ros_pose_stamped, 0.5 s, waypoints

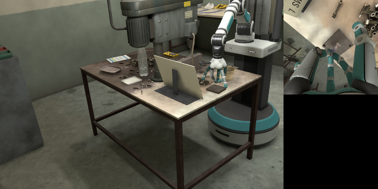R 691 215 76, 0 0 -100, -99 15 0, 7, tips 0 -11 146, 89 -29 145, 7 9 146, -7 9 146, -100 -32 140. Base. Camera 1956 1125 728, -54 -73 -42, -77 63 -9
pose: {position: {x: 0.6913, y: 0.2148, z: 0.0761}, orientation: {x: -0.653, y: 0.758, z: 0.001, w: 0.001}}
gripper: {position: 0.0066}
thumb: {thumb_x: 0.0000, thumb_y: -0.0112, thumb_z: 0.1460}
index: {index_x: 0.0891, index_y: -0.0286, index_z: 0.1455}
middle: {middle_x: 0.0066, middle_y: 0.0094, middle_z: 0.1465}
ring: {ring_x: -0.0069, ring_y: 0.0088, ring_z: 0.1458}
little: {little_x: -0.1004, little_y: -0.0324, little_z: 0.1397}
base: {forward: 0.0000, left: 0.0000, turn_left: 0.000}

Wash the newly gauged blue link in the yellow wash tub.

pose: {position: {x: 0.6914, y: 0.2148, z: 0.0762}, orientation: {x: -0.650, y: 0.760, z: 0.001, w: 0.003}}
gripper: {position: 0.0000}
thumb: {thumb_x: -0.0010, thumb_y: -0.0006, thumb_z: 0.1402}
index: {index_x: 0.0897, index_y: -0.0293, index_z: 0.1447}
middle: {middle_x: 0.0007, middle_y: 0.0014, middle_z: 0.1414}
ring: {ring_x: -0.0018, ring_y: 0.0016, ring_z: 0.1410}
little: {little_x: -0.1003, little_y: -0.0323, little_z: 0.1401}
base: {forward: 0.0005, left: 0.0005, turn_left: 0.000}
